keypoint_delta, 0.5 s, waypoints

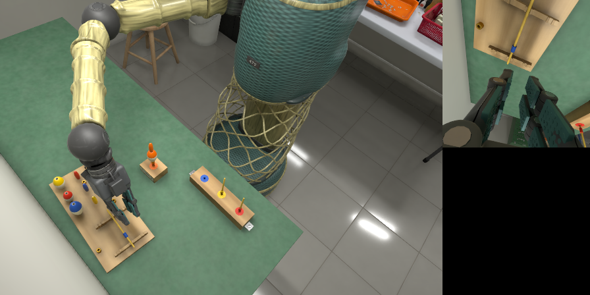R -155 796 307, 31 88 -36, 68 6 73, 22. Base. Camera 1735, 11 82 56, 99 -13 0

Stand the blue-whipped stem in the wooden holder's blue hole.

R465565496517487488522482483 B500500500
